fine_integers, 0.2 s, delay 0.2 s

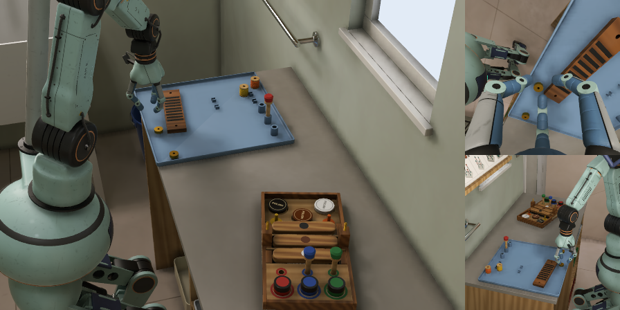R 217 247 78, 1 1 -100, 100 -3 1, 37, tips 0 -27 147, 23 13 147, -23 13 147. Base. Camera -55 -1416 1189, 24 75 -61, 95 -30 0
21654,24651,7844,22547,21864,155,3693,0,-2666,14679,2289,1323,14693,-2285,1301,14681,0,0,0

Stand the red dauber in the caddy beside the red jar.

29859,22488,12190,22534,21856,12,3680,0,-2618,14674,2250,1315,14688,-2255,1300,14674,2,-1,1
